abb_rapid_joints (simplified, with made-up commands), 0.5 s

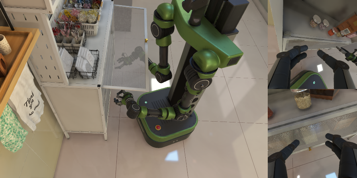R joints 79 -24 115 -117 93 -152, 310 -478 467, 66 -42 -62, -56 -83 -4, 71, tips 0 -44 145, 12 43 147, -12 43 147. L joints -10 -5 117 79 -88 74, 450 -45 604, 35 -70 -62, -54 -69 48, 26, tips 0 22 145, 12 -21 146, -12 -22 146. Torso joints 252. Camera 696 745 1798, -26 -55 -80, -93 35 6
T_ROB_R: MoveAbsJ [79.4,-24.0,114.6,-116.6,92.9,-152.3], v10, fine, tool0;
T_ROB_R: g_MoveTo 70.6;
T_ROB_R: Set_thumb [0.0,-44.5,145.3];
T_ROB_R: Set_index [11.5,43.4,146.5];
T_ROB_R: Set_middle [-11.5,43.1,146.6];
T_ROB_L: MoveAbsJ [-10.4,-5.3,117.2,78.7,-88.4,73.6], v10, fine, tool0;
T_ROB_L: g_MoveTo 25.9;
T_ROB_L: Set_thumb [0.0,21.6,145.0];
T_ROB_L: Set_index [11.5,-20.5,146.3];
T_ROB_L: Set_middle [-11.5,-22.2,146.2];
Set_torso [252.2];

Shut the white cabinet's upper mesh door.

T_ROB_R: MoveAbsJ [82.2,-24.7,108.3,-116.7,91.6,-157.6], v80, fine, tool0;
T_ROB_R: g_MoveTo 71.4;
T_ROB_R: Set_thumb [0.0,-45.0,145.3];
T_ROB_R: Set_index [11.5,43.7,146.5];
T_ROB_R: Set_middle [-11.5,44.0,146.5];
T_ROB_L: MoveAbsJ [9.3,3.4,122.3,95.8,-107.5,98.7], v300, fine, tool0;
T_ROB_L: g_MoveTo 11.5;
T_ROB_L: Set_thumb [0.0,14.0,145.0];
T_ROB_L: Set_index [11.5,-13.1,146.3];
T_ROB_L: Set_middle [-11.5,-14.7,146.2];
